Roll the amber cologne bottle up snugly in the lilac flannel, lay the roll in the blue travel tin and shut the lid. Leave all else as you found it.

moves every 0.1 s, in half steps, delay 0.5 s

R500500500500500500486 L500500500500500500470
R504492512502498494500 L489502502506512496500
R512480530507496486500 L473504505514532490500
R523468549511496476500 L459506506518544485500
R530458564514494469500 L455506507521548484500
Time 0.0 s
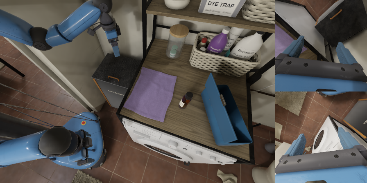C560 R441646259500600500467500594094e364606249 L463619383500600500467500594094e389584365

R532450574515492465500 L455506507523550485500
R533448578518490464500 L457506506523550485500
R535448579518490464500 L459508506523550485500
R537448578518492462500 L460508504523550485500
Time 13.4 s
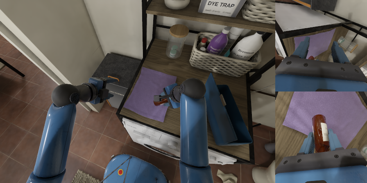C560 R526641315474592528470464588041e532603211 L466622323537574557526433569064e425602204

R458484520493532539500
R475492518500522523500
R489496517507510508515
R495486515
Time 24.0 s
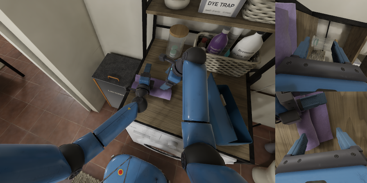C560 R531635340473593525537486592084e535592237 L510635361522515596504401515063e441604239

L481458413509500497500
L483470413506500498500
L486478428
L489486448
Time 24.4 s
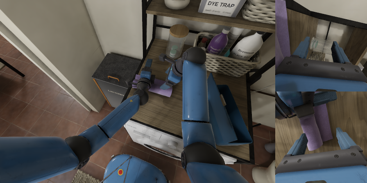C560 R530635341473593524537487592084e535592237 L511634367521517596504401516064e443604243

L495496470
hold
hold
hold
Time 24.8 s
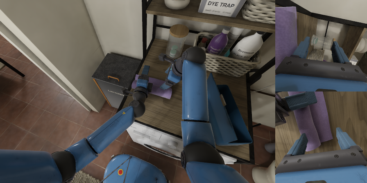C560 R530635340473593524537486592084e535592238 L506630350521516596505401515064e432606231

hold
hold
L501506491
hold
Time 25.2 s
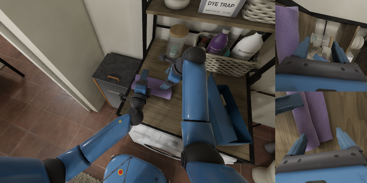C560 R530635341473593524537487592084e535592237 L505627344521514597504401514064e428606227

L501506491
hold
hold
hold
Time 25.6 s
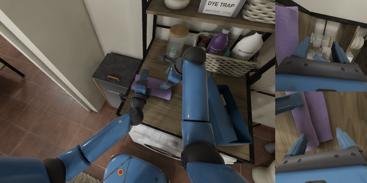C560 R530635340473593524537486592084e535592237 L505627344521514597504401513064e428606227

L502504493
hold
hold
hold
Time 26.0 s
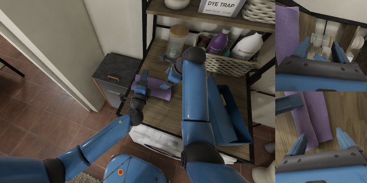C560 R530635341473593524537487592084e535592237 L505628343521514597504401513064e428606226

hold
hold
hold
hold
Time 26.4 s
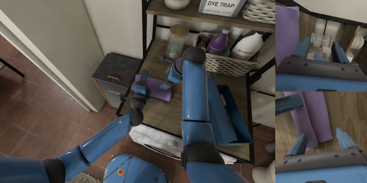C560 R530635340473593524537486592084e535592237 L505628343521514597504401513064e428606226

R498420541525498497500 L497514486
R497416555526496497500 L495526481500502500500
R495412562529494498500 L496530482
R496408563529494498500 L498526490500502500500
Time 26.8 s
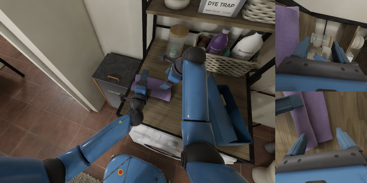C560 R530635341473593524537486592084e535592237 L505628343521514597504401513064e428606226

R499402566531496497500 L505516513
R499398566533496496500 L515508539
R500398558 L524504564502500499500
L527494584504500499500
